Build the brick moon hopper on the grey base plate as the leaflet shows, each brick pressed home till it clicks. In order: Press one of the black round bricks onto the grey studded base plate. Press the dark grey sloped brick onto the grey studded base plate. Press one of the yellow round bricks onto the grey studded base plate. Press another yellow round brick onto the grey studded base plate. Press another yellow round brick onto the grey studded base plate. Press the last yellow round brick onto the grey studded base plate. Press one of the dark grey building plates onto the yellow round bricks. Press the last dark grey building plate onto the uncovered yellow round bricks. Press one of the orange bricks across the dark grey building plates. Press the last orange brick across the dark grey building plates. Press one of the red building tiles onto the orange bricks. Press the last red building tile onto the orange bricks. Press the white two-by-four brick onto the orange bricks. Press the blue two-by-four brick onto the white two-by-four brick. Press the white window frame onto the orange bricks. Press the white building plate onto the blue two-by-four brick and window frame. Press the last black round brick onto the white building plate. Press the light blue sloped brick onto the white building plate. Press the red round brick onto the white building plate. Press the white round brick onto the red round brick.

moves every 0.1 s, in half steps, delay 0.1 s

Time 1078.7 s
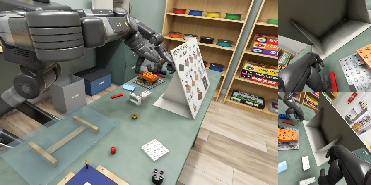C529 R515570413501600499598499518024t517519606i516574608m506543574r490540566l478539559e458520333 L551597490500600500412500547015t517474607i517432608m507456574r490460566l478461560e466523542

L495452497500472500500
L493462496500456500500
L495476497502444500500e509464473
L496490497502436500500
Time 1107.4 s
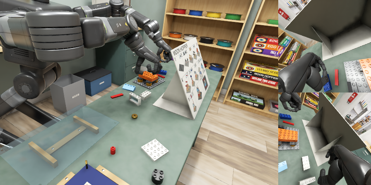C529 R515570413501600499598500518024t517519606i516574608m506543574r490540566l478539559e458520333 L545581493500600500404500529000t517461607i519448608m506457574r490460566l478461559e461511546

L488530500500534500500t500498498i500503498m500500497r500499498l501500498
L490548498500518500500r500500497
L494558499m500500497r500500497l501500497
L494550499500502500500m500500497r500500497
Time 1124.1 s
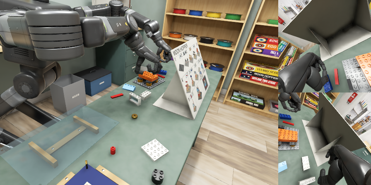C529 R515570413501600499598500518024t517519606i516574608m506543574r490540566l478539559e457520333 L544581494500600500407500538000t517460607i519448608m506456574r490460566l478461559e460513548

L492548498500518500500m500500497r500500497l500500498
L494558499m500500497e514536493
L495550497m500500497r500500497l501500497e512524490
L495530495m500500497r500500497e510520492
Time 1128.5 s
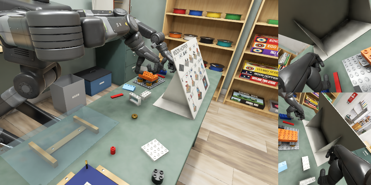C529 R515570413501600499598500518024t517519606i516574608m506543574r490540566l478539559e457520333 L554594491500600500411500546014t517474607i517432608m506457574r490460566l478461560e467525541

L495460495502456500500e503460484
L493476496502444500500e509468477
L495490497500436500500
L495498497500432500500
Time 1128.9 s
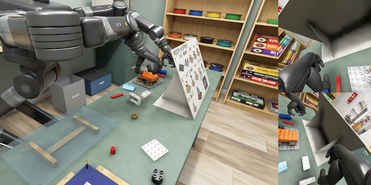C529 R515570413501600499598499518024t517519606i516574608m506543574r490540566l478539559e457520333 L553587491500600500401500516014t517474607i517432608m506457574r490460566l478461560e467515539

L495502497500432500500
L495500497500432500500e524496452
L495500497500432500500
L495500497500434500500
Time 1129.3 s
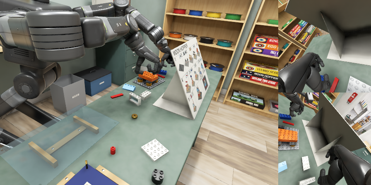C529 R515570413501600499598500518024t517519606i516574608m506543574r490540566l478539559e458520333 L553587491500600500405500469014t517474607i517432608m506456574r490460566l478461560e470511532

L495500497500436500500
L496502499502446500500
L496504497502458500500e517516454
L496510497500474500500
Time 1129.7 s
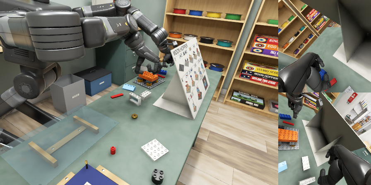C529 R515570413501600499598499518024t517519606i516574608m506543574r490540566l478539559e458520333 L553587491500600500425500434014t517474607i517432608m506456574r490460566l478461560e474511522

L496516499500488500500
L496522499
L496516497
L496510497
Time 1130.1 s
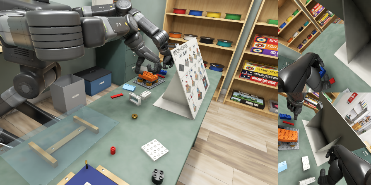C529 R515570413501600499598500518024t517519606i516574608m506543574r490540566l478539559e458520333 L553590491500600500431500427014t517474607i517432608m506456574r490460566l478461560e475513518

hold
hold
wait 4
L496492497t500495500i501505500
L496482499500502500500
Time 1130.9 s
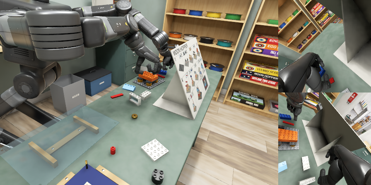C529 R515570413501600499598500518024t517519606i516574608m506543574r490540566l478539559e457520333 L553591491500600500431500428014t517474607i517432608m506456574r490460566l478461560e475514518

L494464499500510500500i501505500
L492452498500520500500i500505500
L488454500500536500500t500499500i500505500e482476537
L483468503500550500500t500498500i500505500
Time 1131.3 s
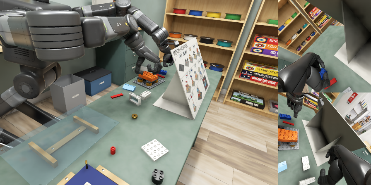C529 R515570413501600499598500518024t517519606i516574608m506543574r490540566l478539559e457520333 L552585491500600500426500432006t517469607i518438608m506457574r490460566l478461560e474510521

L481486502500562500500t500497500i501505500
L481494502500566500500t500496500i501505500
L479500502500568500500t500496499i501506499e474516560
L479500502500568500500t500497499e473516556
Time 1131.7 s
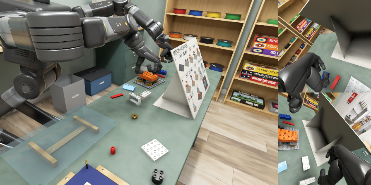C529 R515570413501600499598499518024t517519606i516574608m506543574r490540566l478539559e458520333 L549581492500600500406500466000t517466607i519445608m506456574r490460566l478461560e468507533

L479500502500568500500t500497500e474518550
L479504504500568500500t500497500i500501500e477526546
L481500502498564500500t500496500
L481504502498560500500t500495500
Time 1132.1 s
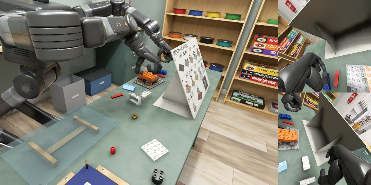C529 R515570413501600499598500518024t517519606i516574608m506543574r490540566l478539559e457520333 L546581493500600500401500513000t518462607i519448608m506457574r490460566l478461560e462508544

L485514501500548500500t500500499
L488528500500534498500t500498498i500503498m500500498r500500498l500500499
L491548496500518500500m500500497r500500497l501500497
L493558496t501496498i501504498m500500497r500500497e514536493
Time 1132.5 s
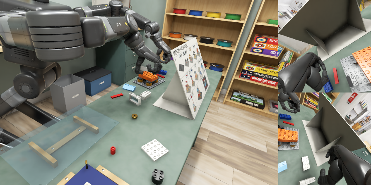C529 R515570413501600499598499518024t517519606i516574608m506543574r490540566l478539559e457520333 L544583494500600500411500545000t517461606i519448608m506456574r490460566l478461559e459514549

L495550497t500498499i500503499m500500497r500500497l501499497
L495532497m500500497r500499498l500499498
L495516497r500499498
hold
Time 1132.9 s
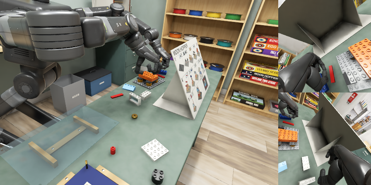C529 R515570413501600499598499518024t517519606i516574608m506543574r490540566l478539559e457520333 L543593494500600499412500548000t517461606i519449608m507456570r490460562l479460556e461518548

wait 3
Li501501499
hold
hold
L496512497
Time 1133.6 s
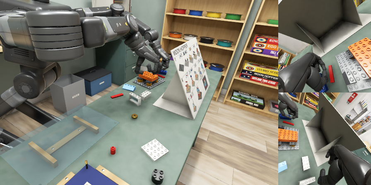C529 R515570413501600499598500518024t517519606i516574608m506543574r490540566l478539559e457520333 L543593494500600499412500548000t517461606i520449608m506456569r490459561l479460555e461519548

L496528499
L496540499
L496542499
L495536497
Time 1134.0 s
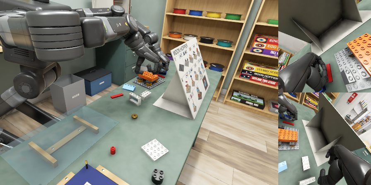C529 R515570413501600499598500518024t517519606i516574608m506543574r490540566l478539559e457520333 L544599494500600499412500548000t517461606i520449608m506456569r490459561l479460555e461521548

L495530497
L495522497
L496518497
L499510496
